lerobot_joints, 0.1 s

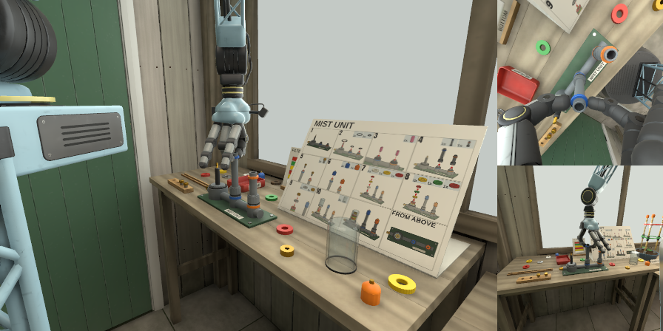R joints 61 35 42 130 -47 32 -158, 501 -202 155, 0 1 -100, -100 7 0, 26, tips 0 -28 158, 30 124 157, 0 22 160, -30 124 157. Torso joints 544. Camera -216 -461 312, 93 28 -23, 28 -96 -1
{"j1.pos": 60.8, "j2.pos": 35.2, "j3.pos": 42.4, "j4.pos": 129.9, "j5.pos": -47.0, "j6.pos": 31.6, "j7.pos": -157.6, "grip.pos": 17, "thumb_x.pos": 0.0, "thumb_y.pos": -28.0, "thumb_z.pos": 157.8, "index_x.pos": 30.3, "index_y.pos": 124.5, "index_z.pos": 157.0, "middle_x.pos": 0.0, "middle_y.pos": 21.7, "middle_z.pos": 160.2, "ring_x.pos": -30.3, "ring_y.pos": 124.4, "ring_z.pos": 157.3, "t1.pos": 543.7}

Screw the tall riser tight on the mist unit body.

{"j1.pos": 58.5, "j2.pos": 34.1, "j3.pos": 39.7, "j4.pos": 129.9, "j5.pos": -44.4, "j6.pos": 30.3, "j7.pos": -148.8, "grip.pos": 5, "thumb_x.pos": 0.0, "thumb_y.pos": -14.0, "thumb_z.pos": 150.8, "index_x.pos": 30.3, "index_y.pos": 117.5, "index_z.pos": 163.0, "middle_x.pos": 0.0, "middle_y.pos": 1.7, "middle_z.pos": 148.2, "ring_x.pos": -30.3, "ring_y.pos": 117.4, "ring_z.pos": 163.3, "t1.pos": 543.8}
